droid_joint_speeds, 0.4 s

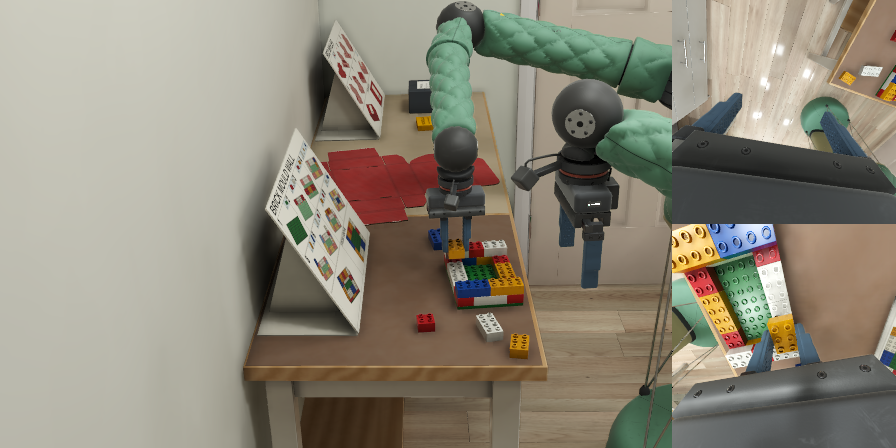R joints 106 20 -106 108 -80 75 -5, 661 95 74, 0 0 -100, 100 1 0, 30. L joints 120 86 -92 111 -78 115 -153, 561 612 312, 0 0 -100, 0 -100 0, 110. Torso joints 486. Camera 871 1673 894, 2 -90 -43, -100 1 -6

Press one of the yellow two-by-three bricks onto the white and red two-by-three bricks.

[0.00, 0.01, 0.00, 0.01, 0.00, 0.00, 0.00, 1.00, 0.00, 0.00, 0.00, 0.00, 0.00, 0.00, 0.00, 0.00, 0.000]
